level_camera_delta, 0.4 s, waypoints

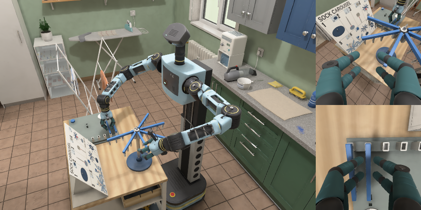R -366 1077 1271, 6 99 -15, -93 0 -36, 18, tips 19 -17 131, 19 17 131, -19 17 131, -19 -17 131. L -69 825 799, -64 64 41, 54 0 84, 34, tips 18 25 131, 19 -25 131, -19 -25 131, -19 25 131. Base. Camera 1155, 0 57 82, 100 1 0

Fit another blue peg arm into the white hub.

R500519500500500500488t500507500i500495500m500496500r500504500 L500500500500500500501i500500500m500500500r500500500 B500500500
